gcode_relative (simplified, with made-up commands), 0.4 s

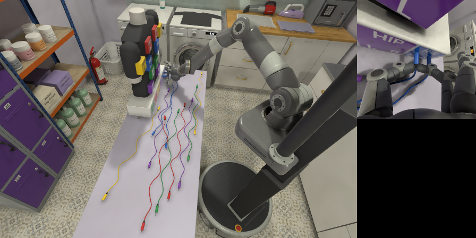R 862 78 41, 74 15 -66, 61 -58 55, 1, tips 0 -15 157, 30 106 171, 0 9 159, -30 106 171. Base. Camera -99 689 887, 51 -39 -76, -58 -81 3

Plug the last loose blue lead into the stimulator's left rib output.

G91 G1 X-0.4 Y1.5 Z0.6 A0.0 B0.0 C0.0 S15.2
M100 (thumb) 0.0 -3.5 0.7
M100 (index) 0.0 11.2 -8.7
M100 (middle) 0.0 6.0 1.6
M100 (ring) 0.0 11.1 -9.3
